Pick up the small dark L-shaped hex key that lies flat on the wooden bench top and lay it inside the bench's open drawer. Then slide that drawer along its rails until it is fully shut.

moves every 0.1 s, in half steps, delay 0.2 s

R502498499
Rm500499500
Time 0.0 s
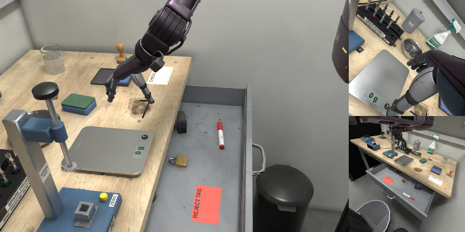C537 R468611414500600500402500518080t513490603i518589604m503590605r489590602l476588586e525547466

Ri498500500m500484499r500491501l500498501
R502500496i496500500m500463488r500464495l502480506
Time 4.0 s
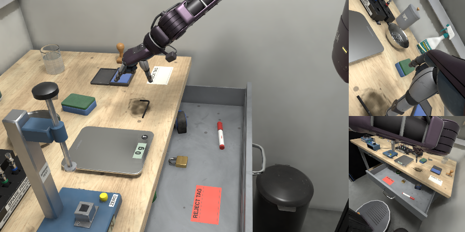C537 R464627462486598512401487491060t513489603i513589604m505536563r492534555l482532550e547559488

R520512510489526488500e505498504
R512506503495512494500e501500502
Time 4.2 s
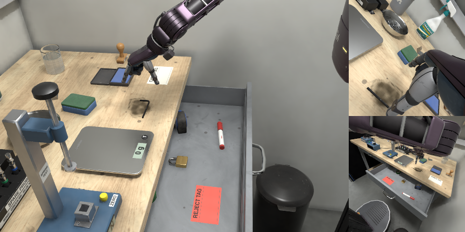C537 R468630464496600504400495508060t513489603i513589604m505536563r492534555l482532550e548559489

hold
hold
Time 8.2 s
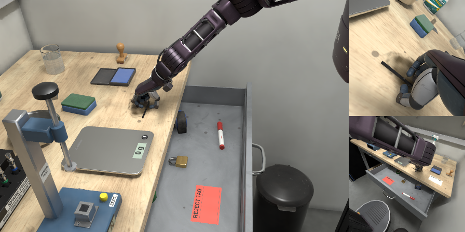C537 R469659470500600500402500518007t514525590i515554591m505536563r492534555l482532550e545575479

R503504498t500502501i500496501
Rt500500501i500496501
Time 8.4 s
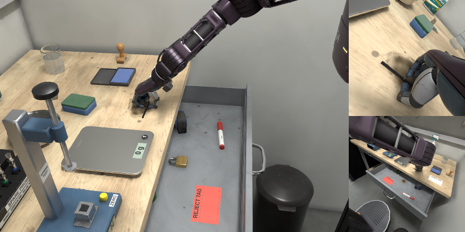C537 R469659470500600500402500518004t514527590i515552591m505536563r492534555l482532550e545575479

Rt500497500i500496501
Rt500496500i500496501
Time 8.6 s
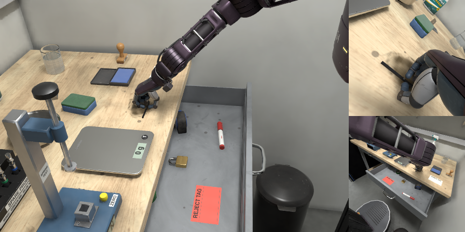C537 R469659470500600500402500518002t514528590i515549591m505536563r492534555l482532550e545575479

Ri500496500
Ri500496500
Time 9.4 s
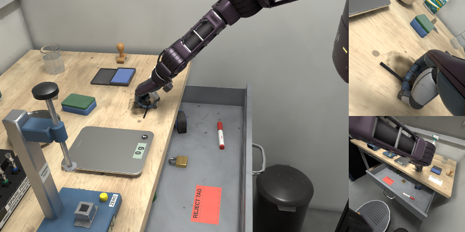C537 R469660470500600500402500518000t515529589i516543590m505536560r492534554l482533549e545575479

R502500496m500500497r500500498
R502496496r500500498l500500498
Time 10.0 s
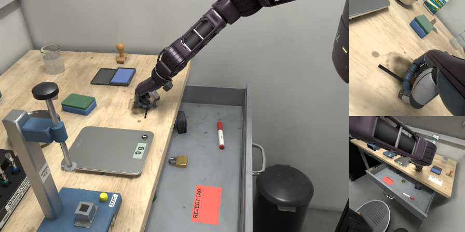C537 R470658470500600500402500518000t514530590i517543591m505536556r492533550l482533545e545575480

R502442496m500501499r500501499l500501499
R503464498
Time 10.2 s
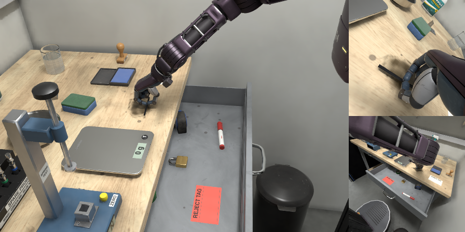C537 R470654470500600500402500518000t514530590i517543591m505536554r492533549l482533544e546573481

R502488499
hold
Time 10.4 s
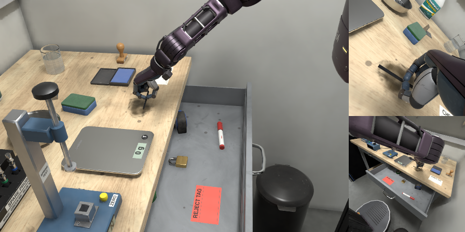C537 R470649470500600500402500518000t514530590i517543591m505537553r492534549l482533544e547569484

Rt502508496m500501499r500501499l500501499
hold
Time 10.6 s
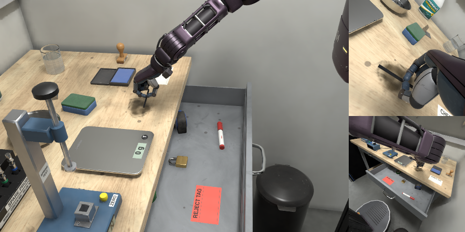C537 R470648470500600500402500518000t514530590i517543591m505537553r492534548l482534544e547568485

hold
R502496496
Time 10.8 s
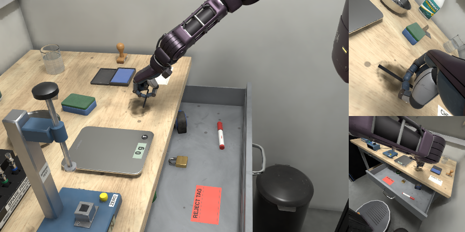C537 R470648470500600500402500518000t514530590i517543591m505538553r492535548l482534543e547568484

Rr499501499
R502496496
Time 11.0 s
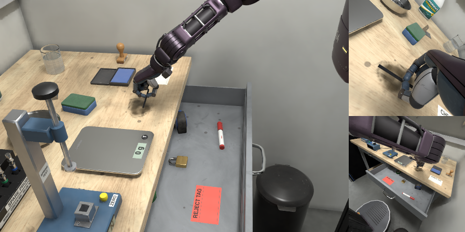C537 R470648470500600500402500518000t514530590i517543591m505538552r492535548l482535543e547568484

hold
hold
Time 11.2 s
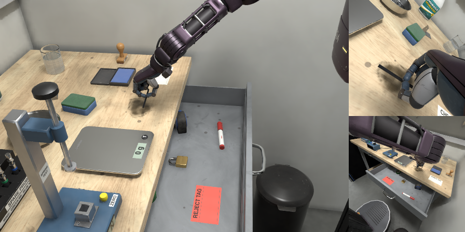C537 R470648470500600500402500518000t514530590i517543591m505538552r491536547l482535543e547568485

R522498483
R547498467
R572498453e539502525
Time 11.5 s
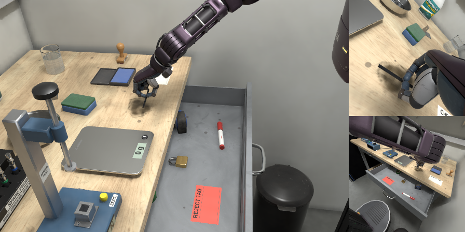C537 R470648469500600500402500518000t514530590i517543591m505538552r491536547l482535543e548568485

R586496445
R593496440
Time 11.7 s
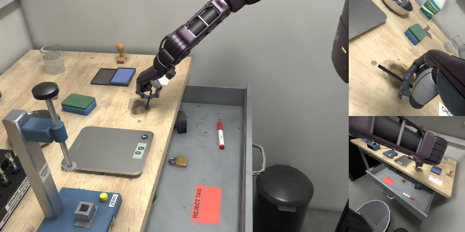C537 R474648467500600500402500518000t515530590i517543591m505538552r491536547l482535543e550569487

R593498437
R593500437
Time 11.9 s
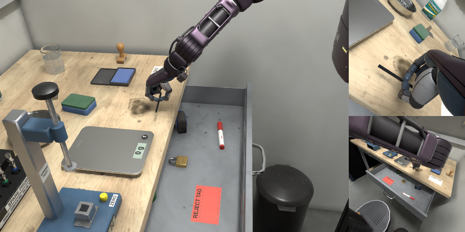C537 R482647462500600500402500518000t515530590i517543591m505538552r491536547l482535543e554569489

R591504438e530514507
R587522442
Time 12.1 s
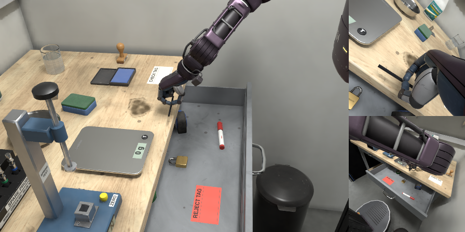C537 R492647456500600500402500518000t515530590i517543591m505538552r491536547l482535543e559570491

R577544447
R557572459
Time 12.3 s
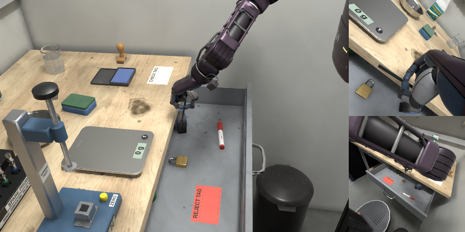C537 R501647450500600500402500518000t515530590i517543591m505538552r491536547l482535543e563572492

R535590473
R518604487e496554465
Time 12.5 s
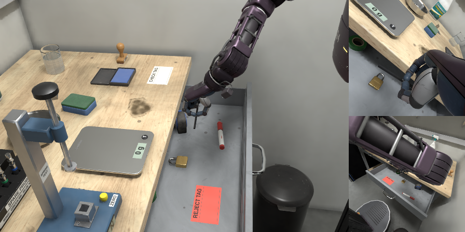C537 R510651444500600500402500518000t515530590i517543591m505538552r491536547l482535543e565576491

R506608495e493552460
R499608498e493554455
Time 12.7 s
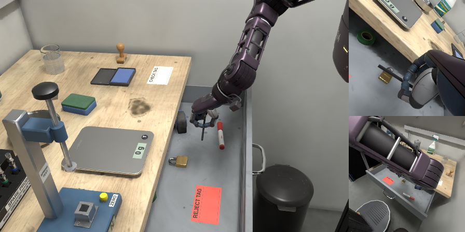C537 R514660442500600500402500518000t515530590i517543591m505538552r491536547l482535543e566582488

R502606499e497556450
R502594499e498550451
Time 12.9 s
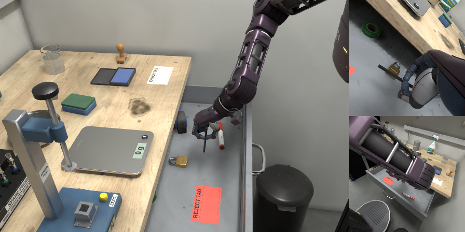C537 R514671441500600500402500518000t515530590i517543591m505538552r491536547l482535543e565587484

R502578499e499544456
R500560497t501508497i502490493e499534463
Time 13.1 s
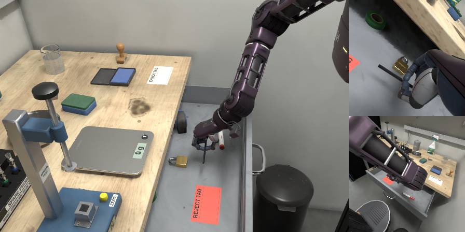C537 R514683441500600500402500518000t515530590i517543591m505538552r491536547l482535543e564593479

R502542499t501506498i501492495
R499522498t500502499i500497498
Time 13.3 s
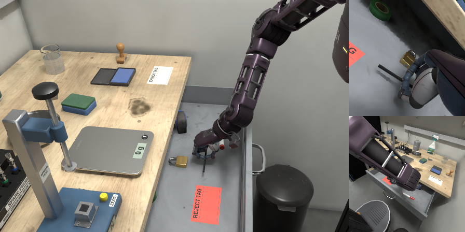C537 R514691441500600500402500518000t515530590i517543591m505538552r491536547l482535543e564597474

Rt500499500i500501500
Rt500497500i500504500
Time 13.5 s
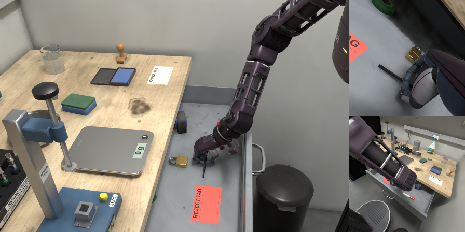C537 R515696441500600500402500518000t515530590i516542592m505538552r491536547l482535543e564600471

Rt500495501i500506500
Rt500495500i499509500m500499504r500500503l500500502
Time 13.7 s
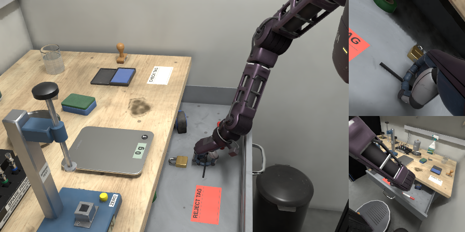C537 R514697441500600500402500518000t515529590i516543592m505538552r491536547l482535543e564601470

Rt500499500m500499505r500499503l500499502
Rm500500505r500498506l501498505
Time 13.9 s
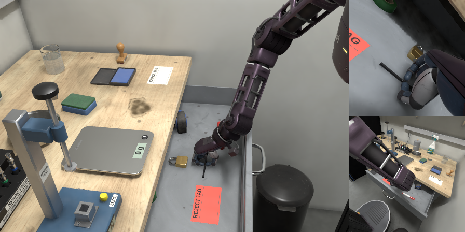C537 R514697441500600500402500518003t515527590i516546591m505538552r491536547l482535543e564601470

Rm500500505r500500504l500499503
Rm500500504r500500503
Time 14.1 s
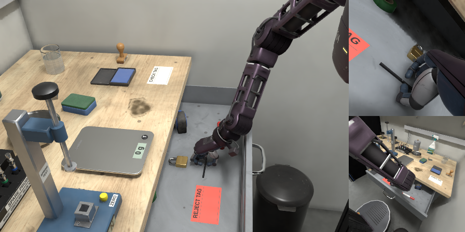C537 R514697441500600500402500518007t515524590i515551591m505537556r491535549l482534544e564601470

Rm500499504r500500502l500500501
R502500499l501500501
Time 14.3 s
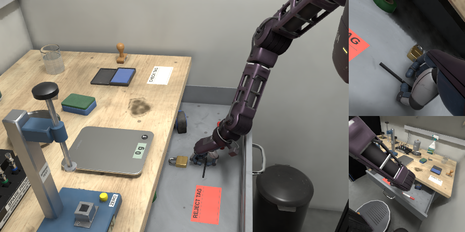C537 R514697441500600500402500518007t515526590i515553591m505537558r491534552l482533547e564601470

Rl501500501
Rr500500501l500500501
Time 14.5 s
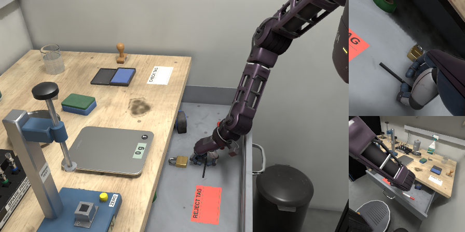C537 R514697441500600500402500518006t515526590i515553592m505537562r491534554l482533548e564601470

Rl500500501
Rl500500501
R497500500
hold
R499500498l501500501
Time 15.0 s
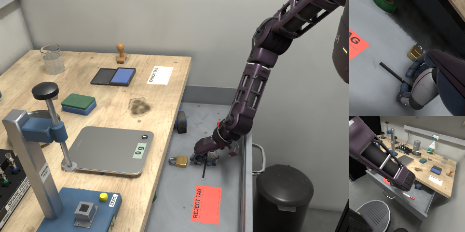C537 R515697441500600500402500518006t515526590i515553592m505536562r491534555l482533549e564601470

hold
hold
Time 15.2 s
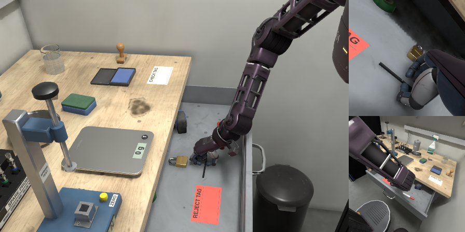C537 R514697441500600500402500518006t515526590i515553592m505536562r491534555l482533549e564601470

R502474499
R502446499
R503418498
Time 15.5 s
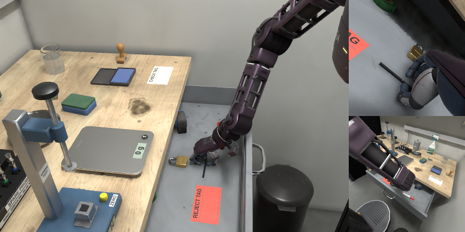C537 R514697441500600500402500518006t515526590i515553592m505536562r491534555l482533550e564601470

R508402497e505446556
R512392496e505440556
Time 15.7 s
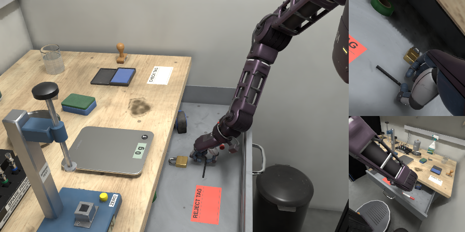C537 R514690441500600500402500518006t515526590i515553592m505536562r491534555l482533550e565596476

R519394496500498500500e511442552
R532400493501496502500e525448549
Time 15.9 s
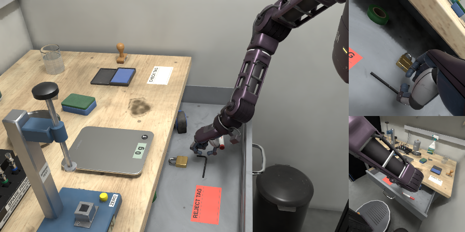C537 R515682441500600500402500518006t515526590i515553592m505536562r491534555l482533550e565593479

R550408493501494504500e535454543
R574430489500490507500
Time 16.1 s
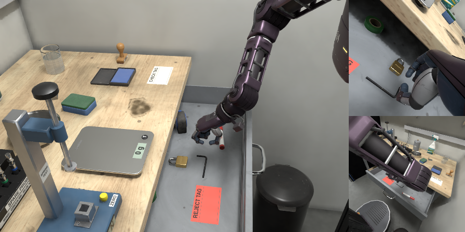C537 R517671441500600500402500517006t515526590i515553592m505536562r491534555l482533550e566587485

R594454484500486510500
R607480482500482513500
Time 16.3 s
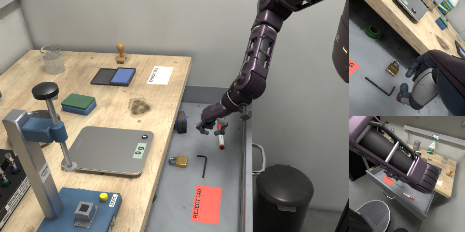C537 R521662441498600500401498516006t515526590i515553592m505536562r491534555l482533550e569583489

R611494481500480513500
R612500483500480513500e560494510
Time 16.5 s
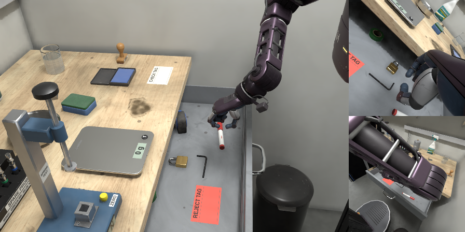C537 R533656439493600500401493509006t515526590i515553592m505536562r491534555l482533550e579580493

R612502483498480514500
R610504482498482514500
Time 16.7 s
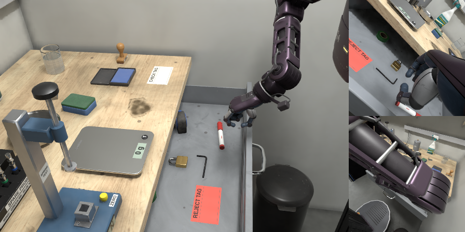C537 R541656438490599500401490504006t515526590i515553592m505536562r491534555l482533550e583580494

R608512484501482514500
R598534484500482513500
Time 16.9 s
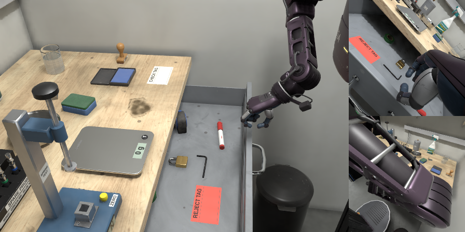C537 R552656437485599498401485497006t515526590i515553592m505536562r491534555l482533550e588579495

R580560487500484510500
R553584490500490507500
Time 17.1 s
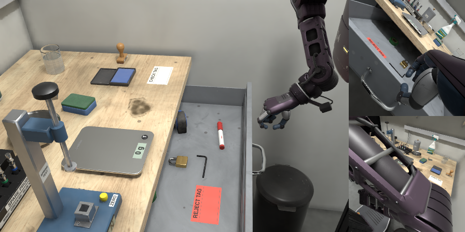C537 R563657435480598498402480491006t515526590i515553592m505536562r491534555l482533550e594580494

R524598495500494503500
R502602499500498500500
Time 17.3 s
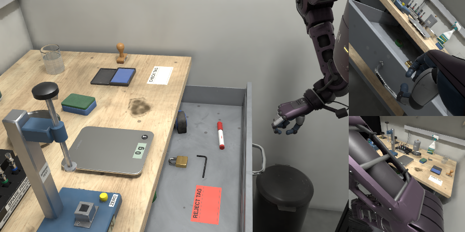C537 R573664434475597496404475485006t515526590i515553592m505536562r491534555l482533550e597587490

R493598500
R491582502
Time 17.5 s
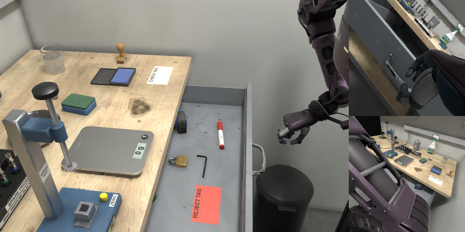C537 R575672434474596495405474483006t515526590i515553592m505536562r491534555l482533550e597590488

R494558499
R497530500
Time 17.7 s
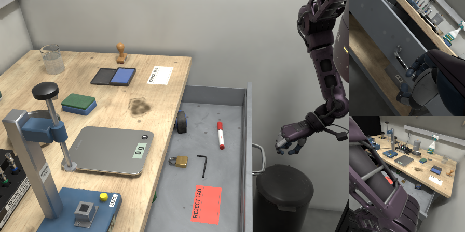C537 R574683434474596495405474483006t515526590i515553592m505536562r491534555l482533550e597596483

hold
R497502500
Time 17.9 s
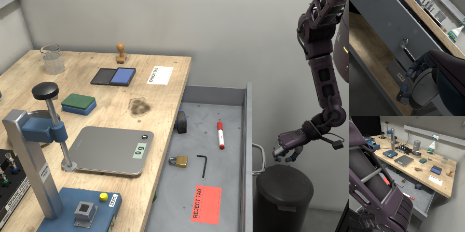C537 R574689434474596495405474483006t515526590i515553592m505536562r491534555l482533550e596599479

hold
R499500498
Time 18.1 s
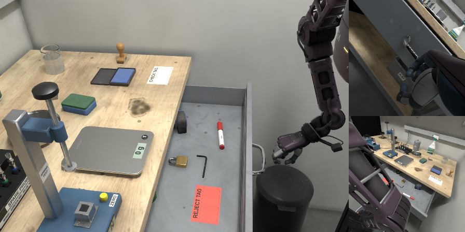C537 R574691434474597495405474483006t515526590i515553592m505536562r491534555l482533550e596600478

R490498500
R475500504
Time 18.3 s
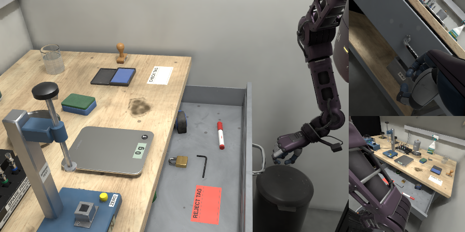C537 R574691434475597495405474483006t515526590i515553592m505536562r491534555l482533550e596600478

R459500506
R455500507500502503500
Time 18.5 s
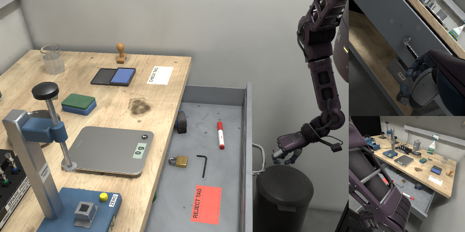C537 R573691434475597495405474483006t515526590i515553592m505536562r491534555l482533550e596600478

R448500507499506506500
R430502510502510509500i499503501
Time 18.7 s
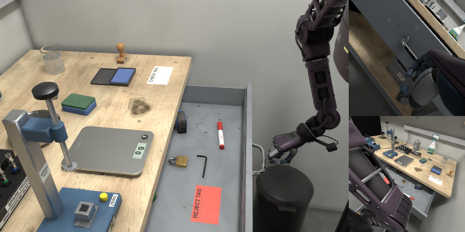C537 R569691435475597495405474483006t515526590i515553592m505536562r491534555l482533550e594600479

R411504512502514509500e467510490
R398504514500516510500i498506502e460512487
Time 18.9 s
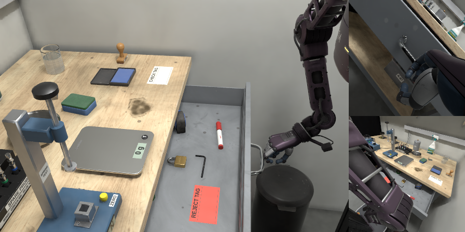C537 R566690435473596495405472485004t515526590i516549590m505536562r491534555l482533550e594600479

R392504516500518510500i498507502
R392504516501520512500i498508502
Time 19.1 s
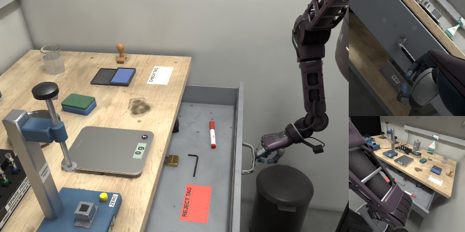C537 R558691436469595497406469488004t515526590i516548590m505536562r491534555l482533550e591601478

R394504515501520512500i498507502
R394504515500518513500i498506502
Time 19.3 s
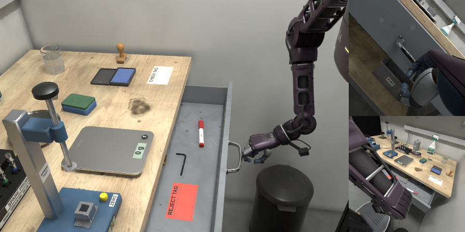C537 R548691437465594499407465494005t515526590i515550591m505536562r491534555l482533550e587602476

R394502515500518513500e454516469
R391502515500518513500
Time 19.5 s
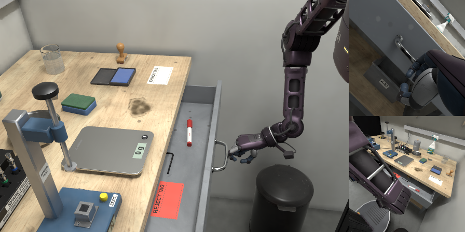C537 R538692439461592501408461500006t515526590i515552591m505536562r491534555l482533550e584604474

R391502515501516512500i499505501
R392502516500516510500
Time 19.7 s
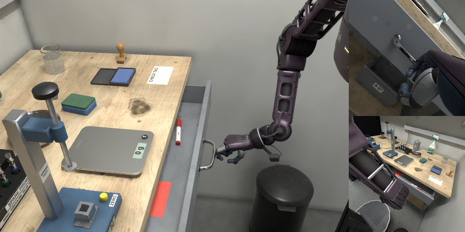C537 R528692440457590503410457505006t515526590i515553592m505536562r491534555l482533550e580606470

R401500515500512507500
R412498514
